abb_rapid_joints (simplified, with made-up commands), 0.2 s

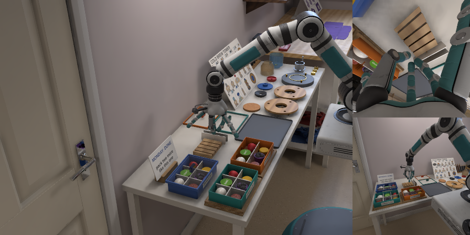R joints -21 31 94 2 55 111, 592 212 105, 0 3 -100, -2 -100 -3, 14, tips 0 -15 147, 112 -37 129, 9 12 146, -9 12 146, -113 -37 129. Torso joints 584. Base. Camera -2 1631 988, 43 -77 -47, -89 -46 -6
MoveAbsJ [-21.1,30.6,94.0,1.8,54.7,110.9], v10, fine, tool0;
g_MoveTo 13.7;
Set_thumb [0.0,-14.8,146.8];
Set_index [112.5,-36.7,129.2];
Set_middle [8.8,11.9,146.5];
Set_ring [-8.5,12.2,146.3];
Set_little [-112.6,-36.6,129.2];
Set_torso [584.1];
Set_base [0.0,0.0,0.0];

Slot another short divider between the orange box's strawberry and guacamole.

MoveAbsJ [-16.7,33.6,91.2,0.6,55.2,107.2], v300, fine, tool0;
g_MoveTo 13.8;
Set_thumb [0.0,-14.6,146.4];
Set_middle [9.0,12.8,147.2];
Set_ring [-8.7,12.3,146.2];
Set_little [-112.1,-36.9,129.6];
